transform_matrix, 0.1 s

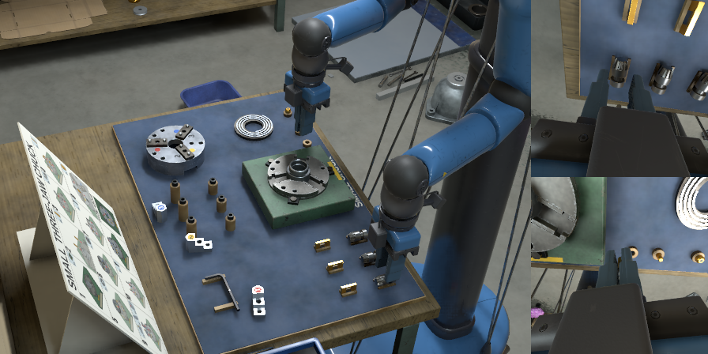R 294 -92 88, 1 0 -100, 27 -96 0, 7. L 287 303 52, 0 0 -100, 0 -100 0, 28. Base. Camera 933 1249 1250, -29 -69 -66, -93 35 4
right matrix: 0.964 0.266 0.006 0.294 0.266 -0.964 0.000 -0.092 0.006 0.002 -1.000 0.088; gripper: 0.007
left matrix: 1.000 -0.001 0.004 0.287 -0.001 -1.000 -0.001 0.303 0.004 0.001 -1.000 0.052; gripper: 0.028
base: 0.000 0.000 0.000

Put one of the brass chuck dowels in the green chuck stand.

right matrix: 0.959 0.282 0.000 0.328 0.282 -0.959 0.006 -0.050 0.001 -0.006 -1.000 0.108; gripper: 0.000
left matrix: 1.000 -0.002 0.003 0.288 -0.002 -1.000 -0.001 0.304 0.003 0.001 -1.000 0.051
